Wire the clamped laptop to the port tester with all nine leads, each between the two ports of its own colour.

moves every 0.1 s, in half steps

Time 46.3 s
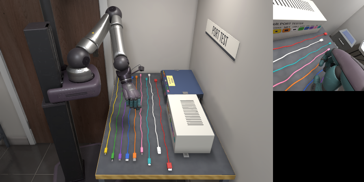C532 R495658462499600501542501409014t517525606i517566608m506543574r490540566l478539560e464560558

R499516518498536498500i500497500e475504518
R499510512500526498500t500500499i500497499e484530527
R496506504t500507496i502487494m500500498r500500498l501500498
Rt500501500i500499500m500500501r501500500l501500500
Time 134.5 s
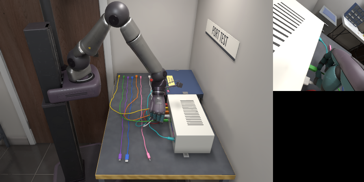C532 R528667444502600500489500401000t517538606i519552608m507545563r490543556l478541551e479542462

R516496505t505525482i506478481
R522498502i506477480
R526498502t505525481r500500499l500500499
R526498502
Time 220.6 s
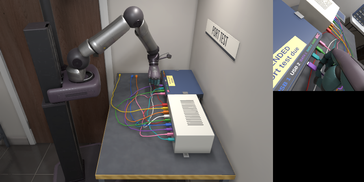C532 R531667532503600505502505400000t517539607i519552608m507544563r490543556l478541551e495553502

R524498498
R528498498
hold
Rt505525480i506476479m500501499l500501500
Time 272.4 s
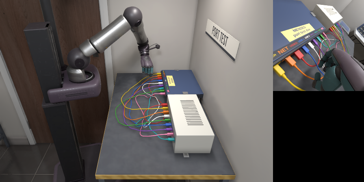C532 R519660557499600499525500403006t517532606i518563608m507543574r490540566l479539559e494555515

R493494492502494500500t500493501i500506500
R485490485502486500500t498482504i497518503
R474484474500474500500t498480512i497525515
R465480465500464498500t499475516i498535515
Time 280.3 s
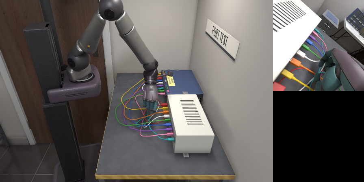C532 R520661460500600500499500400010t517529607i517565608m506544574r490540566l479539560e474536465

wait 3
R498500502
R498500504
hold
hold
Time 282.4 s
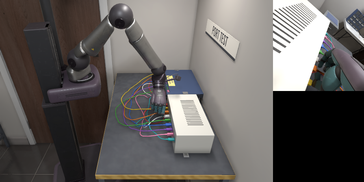C532 R530667460500600498497498400005t518532607i518561608m506543574r490540566l479539559e483544465

Rt500505500i500495500
R498502500
hold
Rt500498500i501495500
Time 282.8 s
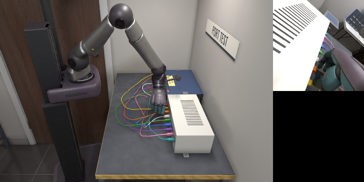C532 R530667460500600498497498400000t518536607i518558608m506543574r490540566l479539559e483544465

Rt500497500i501495500
Ri501495500
Ri500495500
Rt500500499i500499500
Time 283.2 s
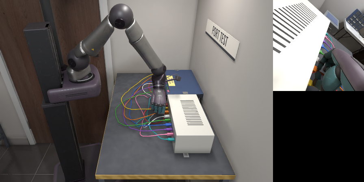C532 R530667460500600498497498400000t517534606i519552608m506543574r490540566l479539559e483544465

Rt501505498i501496498m500500499r500500499l500500499
Rt501510496i502493495m500500497r500500497l501500497
Rt501512495i502490494
Ri501490494m500500497r500500497
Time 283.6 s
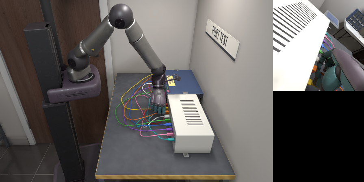C532 R530667460500600498497498400000t518537606i520552608m506543571r490540563l479539557e483544465

Rt501510495m500500497r500500497l501500497
Rt501511495m500500497
Ri502490493m500500497r500500497
Rm500500497r500500497l500500498
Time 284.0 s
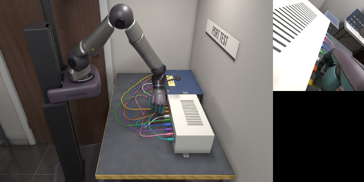C532 R530667460500600498497498400000t517538606i519552608m506543567r490540560l479539554e483544465

Rt501509495i502490494m500500497l500501498
R504498500500498500500t501506497i501493496m500501498r500501499l500501499
R512496501500496500500t501503499i501495498m500500501r499502501l500501501
R518496503i501495497m500500503r499501502l500500503
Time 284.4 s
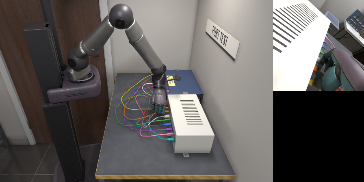C532 R531667460500600498498498400000t517537606i520552609m506544566r490541559l479540554e483545465

R524496502502498500500t501504498m500500504r500500503
R524498504m500500503l500500502
R522498502
hold
hold
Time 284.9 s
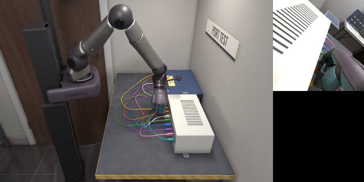C532 R531667460500600498498498400000t516537606i520552609m506544570r490541562l478540556e484545465

R506498502e497500492
R496500500m500500501r500500501l501500501
R494500500t502502499i500498498m500500502r500500502l500500501
Rt501498500i499505499m500500503l500500502
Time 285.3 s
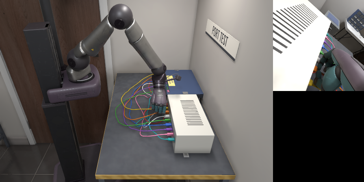C532 R531667460500600499498499400000t517537606i520552608m506544570r490541563l479540557e483544464

Rt501495501i499509500m500500504r500500502
Rt500494501i498509499m500500502r500500502l500500502
Rt500495501i498508500m500500502
Rt500498500i499507500
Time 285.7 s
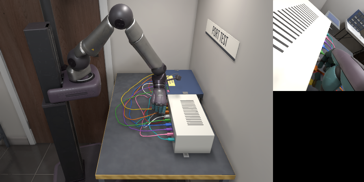C532 R531667461500600499499499400005t517532607i518561607m506543574r490540565l478540559e483544464

Ri499505501l501499501
Rt500501500i499501501r500500501
R498498500i500499501
Ri500498501
R498496500i500498500
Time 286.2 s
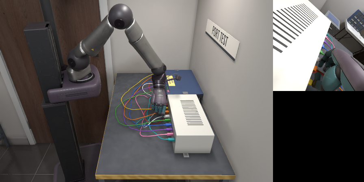C532 R531667461500600499499499400006t517532607i518563608m506543575r490540566l479539560e483544464

R498492500i500498500
R494478500
R488464499i500499499
R466460499
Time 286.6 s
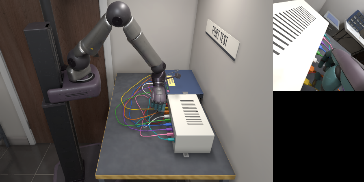C532 R530663460500600499499499400005t517533607i518562608m506543575r490540566l479539560e481542464

R448468498502500500500
R442480498504500500500
R452488498
R470494498
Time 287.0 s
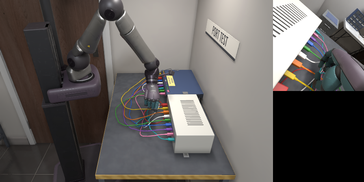C532 R521660460500600500499500400005t517532607i518562608m506543575r490540566l479539560e474536465

R486496499
hold
hold
R486492499500494500500t500493499i499506500
R472484496500488500500t499483503i498518502
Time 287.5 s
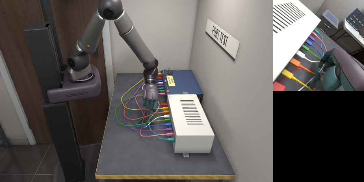C532 R520659460500600500499500400007t517531607i518563608m506543575r490540566l479539560e472535465

R451472494500482500500t497479511i497525515
R435464493500476500500t498474517i498534517
R421456490500470500500t502470513i500525512
R415452491500466500500t501477505i501513502
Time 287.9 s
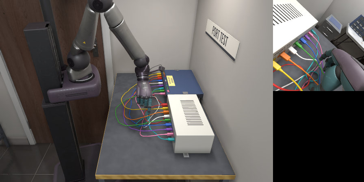C532 R510653459500600500513500401056t516501624i515601625m506543575r490540566l479539560e461527468

R417454490500468500500t499487500i500505499
R427460492500472500500t498496499i500503499
R445470494500478500500
R463480495500486500500
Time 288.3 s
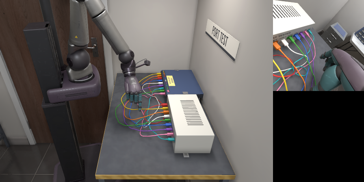C532 R497646458500600500530500405071t515488623i515605624m506543575r490540566l479539560e443518476

R480488498500492502500
hold
hold
R500500500500500500500
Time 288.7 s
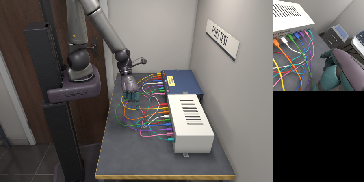C532 R494645457500600500534500406072t515488623i515605624m506543575r490540566l479539560e438517479

hold
hold
hold
hold
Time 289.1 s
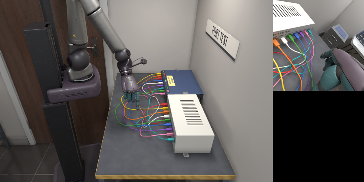C532 R494645457500600500533500406072t515488623i515605624m506543575r490540566l479539560e439517479

hold
hold
hold
hold
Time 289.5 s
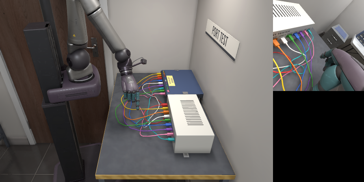C532 R494645457500600500533500406072t515488623i515605624m506543575r490540566l479539560e439517479

done
